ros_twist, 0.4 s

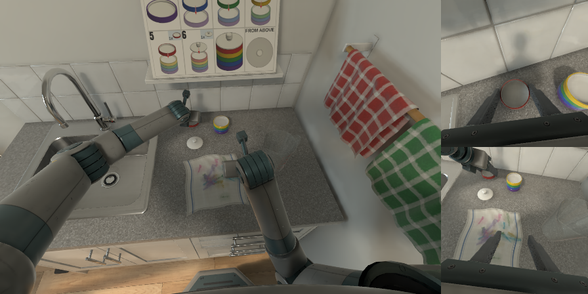R 497 -103 1036, 55 0 -84, 0 -100 0, 70. L 846 73 945, 63 -11 -76, -18 -98 0, 75. Base. Head -5 52. Camera 131 -6 1633, 61 -5 -79, -9 -100 0

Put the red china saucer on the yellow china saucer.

right_twist: {linear: {x: 0.000, y: 0.000, z: 0.000}, angular: {x: 0.00, y: 0.00, z: 0.00}}
right_gripper: {position: 0.070}
left_twist: {linear: {x: -0.078, y: -0.084, z: 0.084}, angular: {x: 0.00, y: -0.01, z: -0.16}}
left_gripper: {position: 0.070}
cmd_vel: {linear: {x: 0.000, y: 0.000}, angular: {z: 0.000}}
head: {pan: 0.00, tilt: 0.00}
